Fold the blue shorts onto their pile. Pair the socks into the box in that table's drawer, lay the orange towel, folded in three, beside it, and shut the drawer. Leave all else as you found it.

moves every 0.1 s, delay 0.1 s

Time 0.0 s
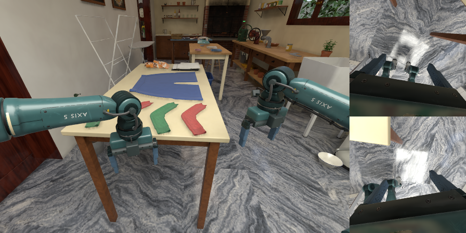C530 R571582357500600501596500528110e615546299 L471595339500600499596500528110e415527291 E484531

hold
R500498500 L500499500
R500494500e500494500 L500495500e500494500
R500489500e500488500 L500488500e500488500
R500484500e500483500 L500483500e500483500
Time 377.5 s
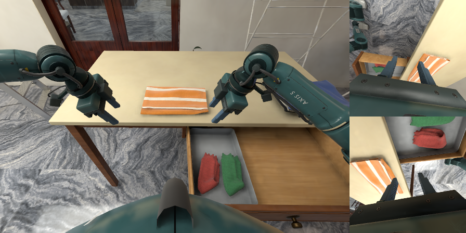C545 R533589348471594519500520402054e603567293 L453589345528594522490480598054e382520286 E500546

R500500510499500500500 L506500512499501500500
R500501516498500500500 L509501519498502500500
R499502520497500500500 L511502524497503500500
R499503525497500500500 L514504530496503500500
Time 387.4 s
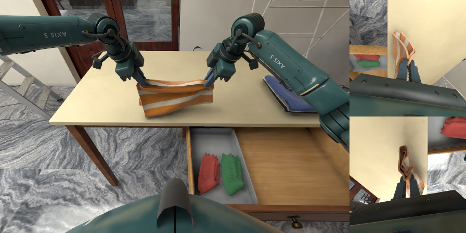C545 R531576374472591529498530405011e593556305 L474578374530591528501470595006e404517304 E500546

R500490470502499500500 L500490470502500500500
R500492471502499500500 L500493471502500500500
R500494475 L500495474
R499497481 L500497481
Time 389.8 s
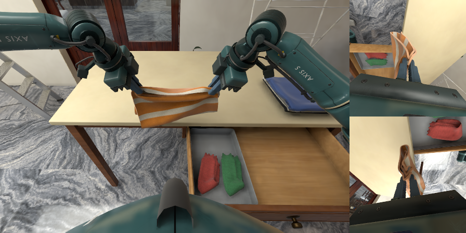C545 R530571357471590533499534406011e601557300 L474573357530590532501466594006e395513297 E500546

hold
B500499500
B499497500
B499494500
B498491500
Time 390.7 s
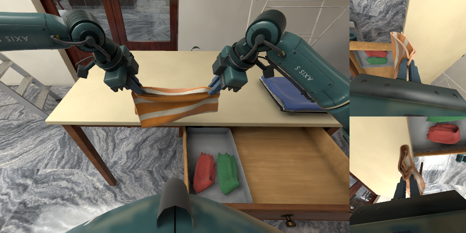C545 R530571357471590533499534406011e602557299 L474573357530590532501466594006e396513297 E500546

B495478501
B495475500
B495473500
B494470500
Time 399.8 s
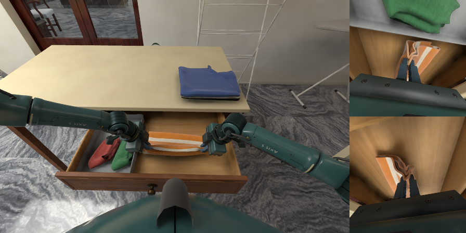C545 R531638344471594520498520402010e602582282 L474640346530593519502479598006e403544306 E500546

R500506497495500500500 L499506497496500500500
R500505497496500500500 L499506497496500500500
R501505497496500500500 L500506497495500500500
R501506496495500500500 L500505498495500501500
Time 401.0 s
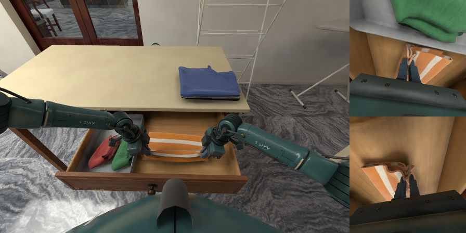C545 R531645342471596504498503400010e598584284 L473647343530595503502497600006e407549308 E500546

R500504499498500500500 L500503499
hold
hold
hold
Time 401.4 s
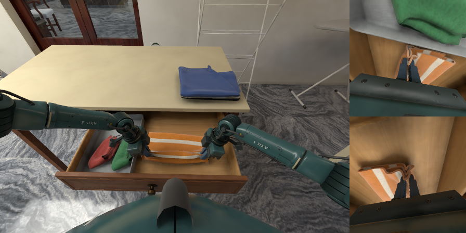C545 R531647341470596501498500400010e597584285 L473649343530595500502499600006e408550308 E500546

hold
R500499499500500500510 L499500499499500500504
R501499498 L499500498499500500514
R501500497
R500500497500500500510 L500500497500500501524
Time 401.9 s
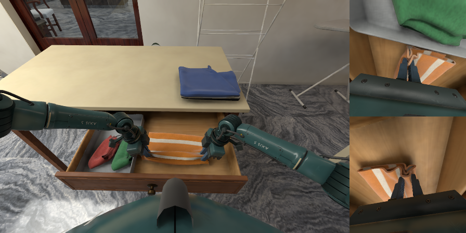C545 R531647341470596501498500400020e598584284 L473649342530595500502500600005e407550308 E500546

R500499497 L500500497
R500499497500500500512 L500500497500501500534
L500500498
R500500498499500500512 L500500497499500500526
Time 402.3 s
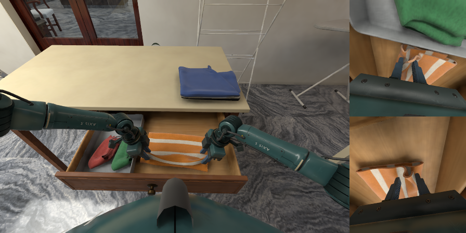C545 R531647339470596501498501400040e598584284 L473649341529596500503500600033e407550308 E500546

R501500497 L500500497
R501499497500500500511 L500499498500500500518
R500499497 L500499498
R500499498 L500500497
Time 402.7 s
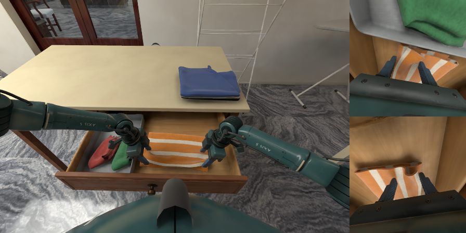C545 R531646338470596501498500400060e599584283 L473648340529596499503500600060e407549307 E500546

R500500499
hold
hold
R501496499 L498496500
R502491499 L497491500
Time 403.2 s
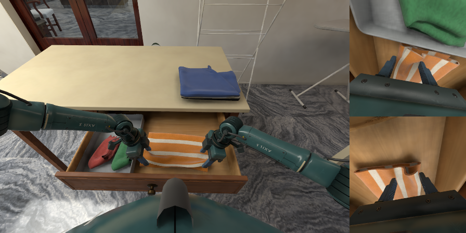C545 R531646338470596501498500400060e599584283 L473648339529596499503500600060e406549307 E500546

R503486500 L497486500
R504483500500501500500 L497482499
R505477499 L495476499
R505473499 L495472499
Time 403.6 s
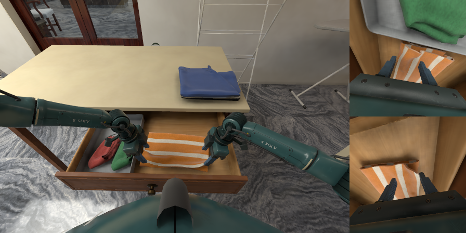C545 R533639337470596501497500400060e602581283 L471640339529596499503500600060e403544306 E500546

R504471501501500500500 L495471500501499499500
R505471501 L495471500e489480494
R505471501501500500500 L495471500501500500500
R504470501502500500500 L496470501
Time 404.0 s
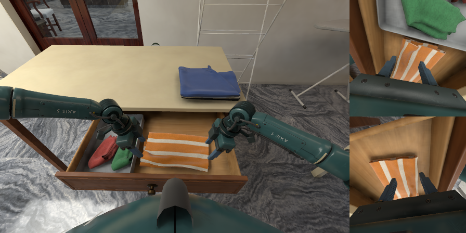C545 R535626338470595503497502400060e606576284 L469628339530595501502498600060e398536303 E500546

R503471501 L497471502501500500500
R503471502501500500500 L497471502502500500500
R503475502501500500500 L497475501
R502478502 L498478502501500500500
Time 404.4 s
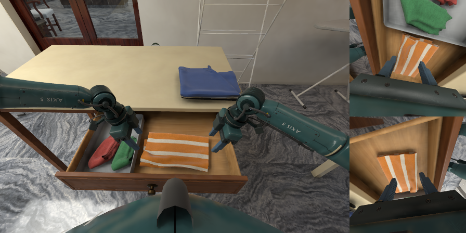C545 R537614338471595505497504400060e608572285 L467616340530595503502496600060e394530300 E500546

R501484502 L499484502
R501489502 L500489501
R501494501 L500495500
R500498500501500500500 L500498500
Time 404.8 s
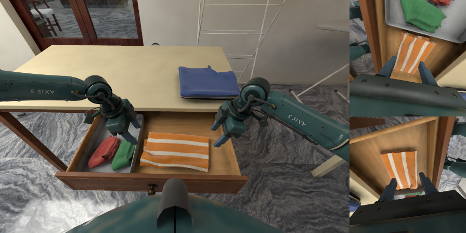C545 R537609339471595505497504400060e609570286 L467610340530595504502496600060e393528299 E500546

hold
hold
R502499499 L499499495501500500497
R503497498500500500505 L498497490502500499492
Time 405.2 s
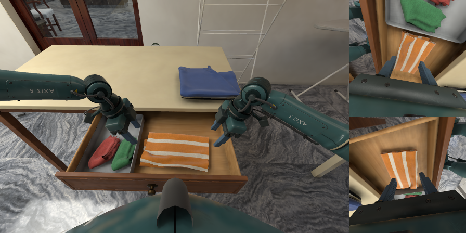C545 R537609338471595506497505400060e609570286 L467610340530595504502495600057e393528299 E500546

R505494497501500500500 L497496483502501498500
R506493496501499500505 L496496479503501498492
R509491495502499500500 L496496473504500497500e482496481
R512490493502500500505 L496496469504500496492e481497478
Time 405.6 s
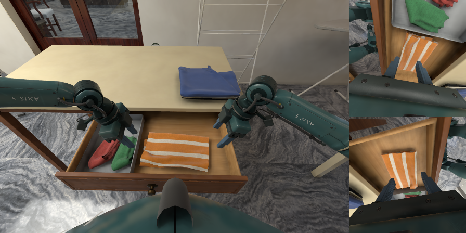C545 R540606337471595507498507400070e612568284 L465609331533594508502491600044e386527293 E500546

R513489492502500500500 L495497466504501497500
R513489491502500499505 L496500466504501497492
R514489491502500499500 L497502466504501496500
R516489490502500500506 L496506463504501495491e480519469
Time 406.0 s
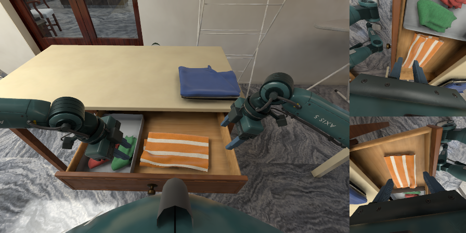C545 R546601333471595511498510401079e617565279 L463608317538591514503484599028e378529282 E500546

R517489489502500500500 L496509463505501495500
R517489489502500500505 L497513465505501495492
R518489489502500500500 L499517472505501495500
R518490489502499500505 L499520481505501496500e492520478
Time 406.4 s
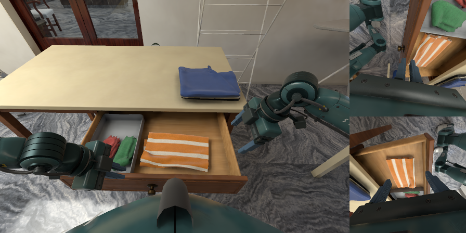C545 R553596328471595514498514401091e624560271 L462613302545587520502476597011e371537269 E500546

R518491490502499500500 L499526488506501497500
R517492491502500500506 L499532493508500498496
R516493492502500500500 L499534497509500499500e502525495
R515495493502500500506 L499533500508501499500e502526493
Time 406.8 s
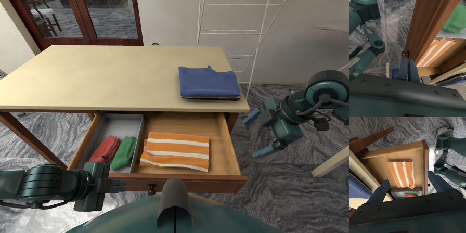C545 R560593325471594517498517401101e628555265 L462624299548583528502468595004e370543266 E500546

R512496494 L499527506507501500500e503524494
R509497496501500500500 L500520511506500500500e503521495
R506499497501500500503 L500513513505500500500e503517496
R503499498501500500500 L499508512504500500500e502511497
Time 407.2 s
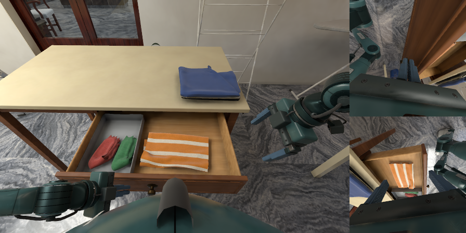C545 R564591322471594519498519402110e631550257 L462635302549579536502458591004e371556263 E500546

R502500499 L499504507e501506498
hold
R500500500
hold
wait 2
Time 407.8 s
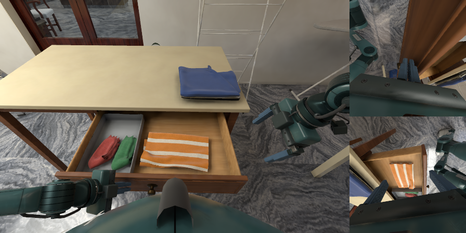C545 R565591322471594519498520402110e632549257 L462636304549579537502456590004e372557262 E500546

L500500502
L501500504
L501500507501500500500e501504499
L501500510
L501500514502500500500
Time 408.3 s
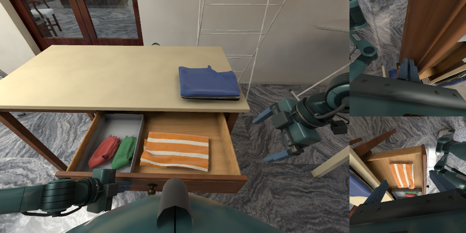C545 R565591322471594519498520402110e632549257 L462636306549579538502456590004e372558263 E500546

L501500516
L501500518502500500500
L501500519502500500500
L501500520502500500500
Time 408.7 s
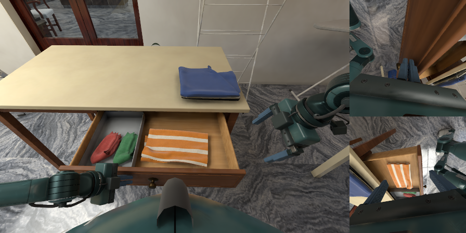C545 R565591322471594519498520402110e632549257 L462636312549578539502454589004e373559265 E500546

L501500521503500500500
L501500521504500500500
L500500520504499500500
L500500519505499501500
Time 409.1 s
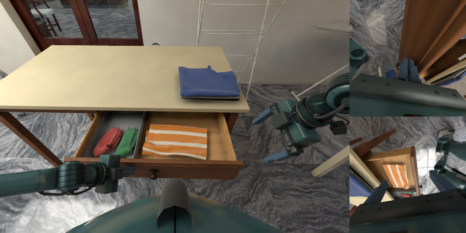C545 R565591322471594519498520402110e632549257 L462636321549576542502450587004e375560269 E500546

L500500520505499501500
L500500520505500501500
L500501521505500501500e504508503
L500501520505499501500e504509502
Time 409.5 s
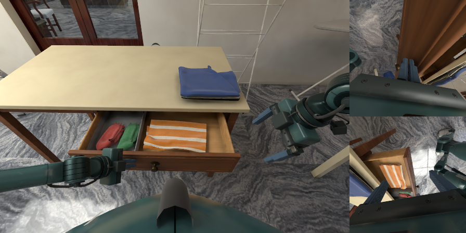C545 R565591322471594519498520402110e632549257 L463637329548574548502445583004e377563271 E500546

L500501519504499500500e505510501
L500501519504500500500e505511500
L500501520505500501500e505512500
L500501519505499501500e506512500
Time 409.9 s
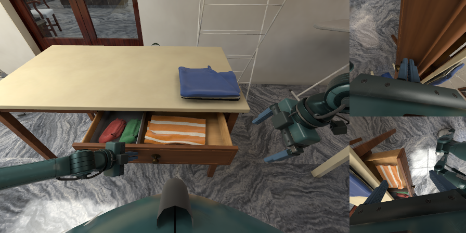C545 R565591322471594519498520402110e632549257 L463637337547571553502440580004e379567271 E500546

L499501520505499501500e507512500
L499501520504499501500e507512500
L499501520504499501500
L499501520504499501500
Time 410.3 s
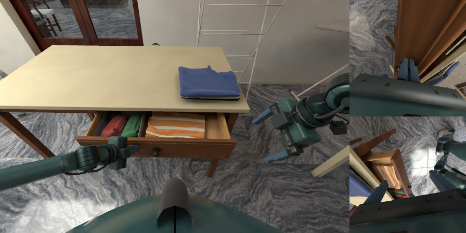C545 R565591322471594519498520402110e632549257 L463637345546568558502435576004e382572272 E500546

L499501520504499501500e508511502
L499500520504499500500
L499500519503499500500
L500500520504499501500
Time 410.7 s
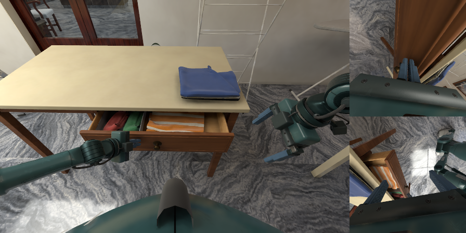C545 R565591322471594519498520402110e632549257 L463638353545565562502430572004e385576274 E500546

L500501521504499501500e510511504
L499501520504499501500e510511503
L499500519503499501500e509507505
L500500520503499501500e510507506
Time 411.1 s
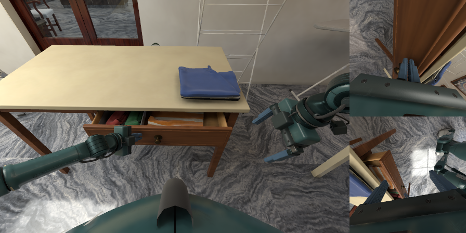C545 R565591322471594519498520402110e632549257 L463638361543562565502427568004e389579276 E500546

L500500520504499500500e510509504
L500500520504499500500e510508505
L500500519504499501500
L499500520504499501500
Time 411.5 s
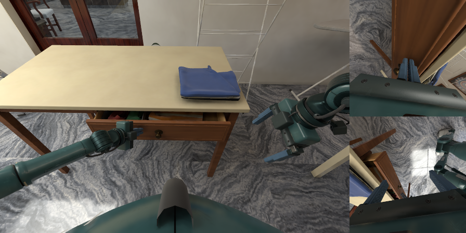C545 R565591322471594519498520402110e632549257 L464638370543559569501424564004e394582278 E500546

L499500520504499501500e512508505
L499500518503499500500e512508504
L500500515503499500500e509504505
L500500513e507502506
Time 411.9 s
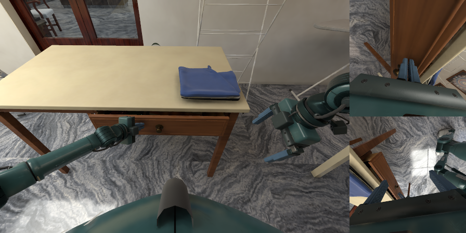C545 R565591322471594519498520402110e632549257 L464638377541556572501421561004e398584281 E500546

L500500511502499501500e506502505
L500500508e505502503
L499500506501500500500e504503501
Le503502500
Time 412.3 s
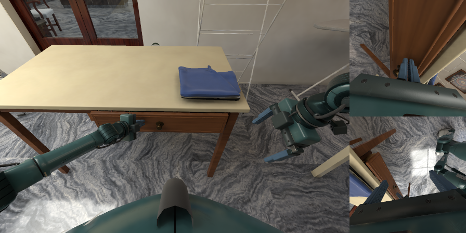C545 R565591322471594519498520402110e632549257 L464638381540554574502419559004e400585282 E500546

hold
hold
hold
L500500501
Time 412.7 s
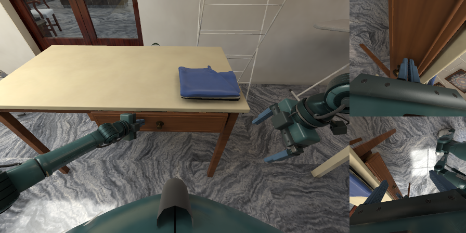C545 R565591322471594519498520402110e632549257 L464638382541554574502419558004e400585282 E500546

L500500503
L500500505
L500500506
L500500505
L500500505
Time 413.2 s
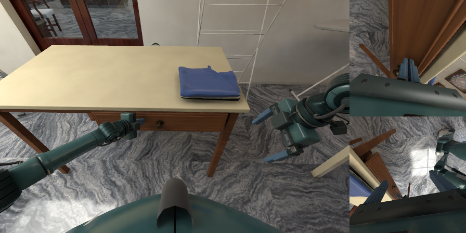C545 R565591322471594519498520402110e632549257 L464638383541554574502419558004e401585284 E500546

L500500505
L499500505501499500500
L499500505
L499500505
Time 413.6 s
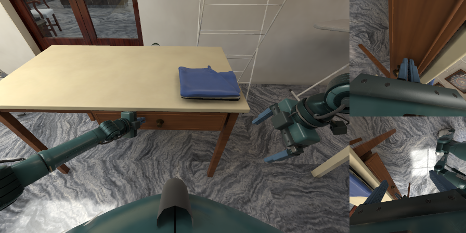C545 R565591322471594519498520402110e632549257 L464638385540553574501419558004e402585285 E500546

L499500505
L499500505
L499500505
L499500505
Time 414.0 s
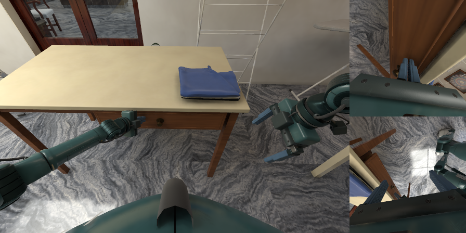C545 R565591322471594519498520402110e632549257 L464638387540553574501418558004e403584286 E500546

L499500505
L499500506
L499500506
L499500505
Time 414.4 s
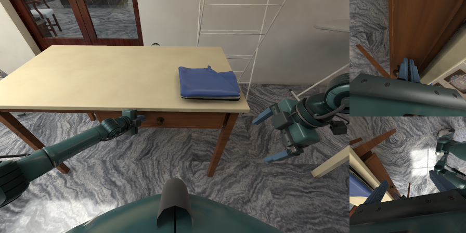C545 R565591322471594519498520402110e632549257 L464638389540553574501418558004e404583288 E500546

L499500505
L499500505
L499500506
L500501500500500500500
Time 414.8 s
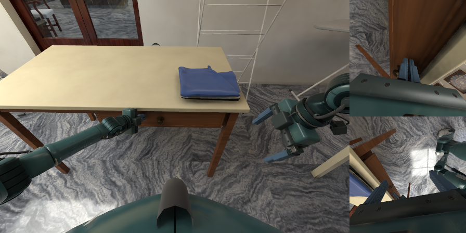C545 R565591322471594519498520402110e632549257 L464638390541553574501419558003e405582290 E500546

L500500500
L500500501
L500500501
hold
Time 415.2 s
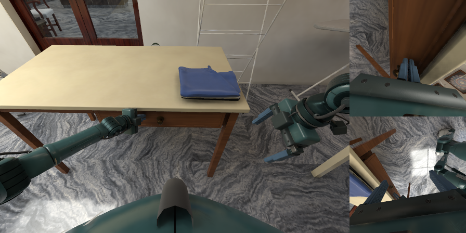C545 R565591322471594519498520402110e632549257 L464638390541554574501419558004e405582289 E500546

hold
L500500496
L500499491499500500505
L499500484
L498499479498500500510
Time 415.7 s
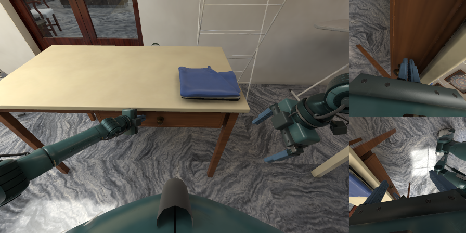C545 R565591322471594519498519402110e632549256 L464638387540554574501419559008e402583286 E500546

L498498473497500500500
L497496470496500500512
L495495469494499500500
L493493470492499500516
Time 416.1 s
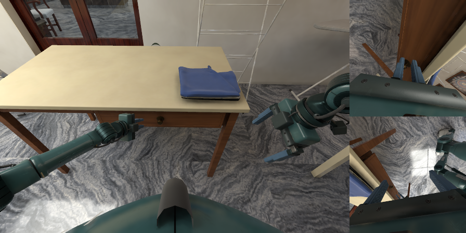C545 R565591322471594519498520402110e632549257 L462637376540558571501422562027e395584278 E500546

L491491471491499501500
L489489472491499501516
L488486473491500501500
L487485473490500501516
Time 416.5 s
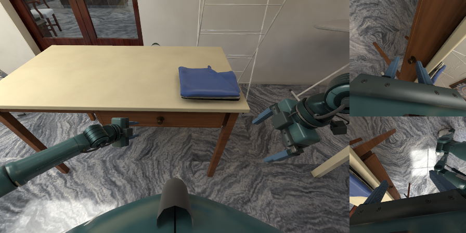C545 R565591322471594519498519402110e632549257 L458632364538567564501430572052e387578273 E500546

L486484474490499501500
L486484475490499501514
L486482476490499501500
L486482477490500501511
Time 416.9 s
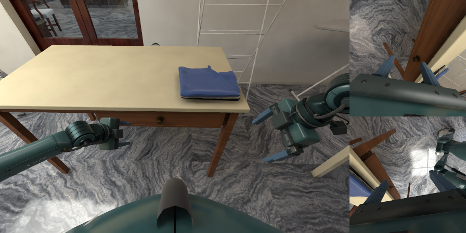C545 R565591322471594519498519402110e632549257 L452625353536576554501441581074e379569269 E500546

L486483477490500501500
L485482478490499501509
L485482479490499502500
L485480480489500502509
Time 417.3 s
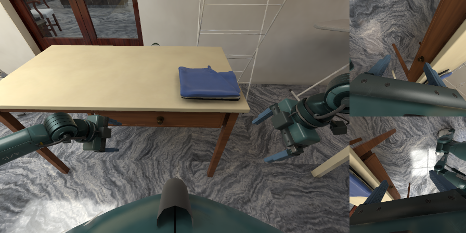C545 R565591322471594519498520402110e632549257 L445618343534584543501454589092e374561265 E500546

L484479480489500501500
L484479481490499501506
L486482483491499502500
L489484487492500502503
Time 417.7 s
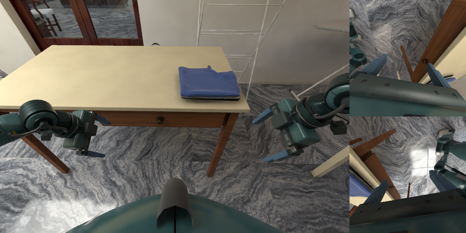C545 R565591322471594519498520402110e632549257 L439609335532590531501467595107e370553262 E500546

L492488491494500501500
L494491494496499500500
L497496497498500500500
hold
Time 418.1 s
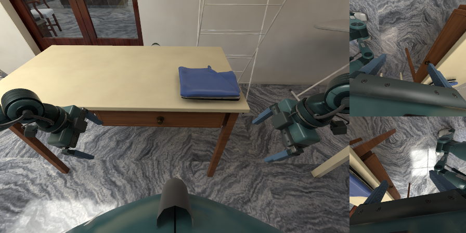C545 R565591322471594519498520402110e632549257 L435604331530592524501475597110e370551261 E500546

hold
L500500500
hold
hold
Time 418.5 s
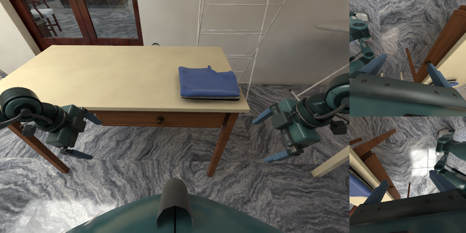C545 R565591322471594519498520402110e632549257 L435604331530592523502475597110e369551261 E500546

hold
hold
hold
hold
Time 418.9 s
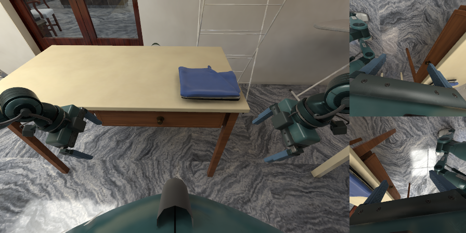C545 R565591322471594519498520402110e632549257 L435604331530592523502475597110e369551261 E500546

hold
hold
hold
hold
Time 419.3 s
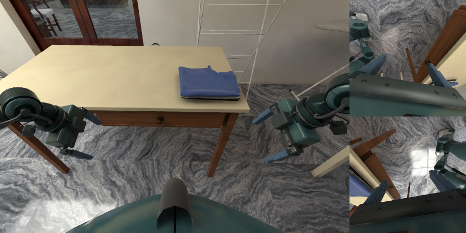C545 R565591322471594519498520402110e632549257 L435604331530592523502475597110e369551261 E500546

done
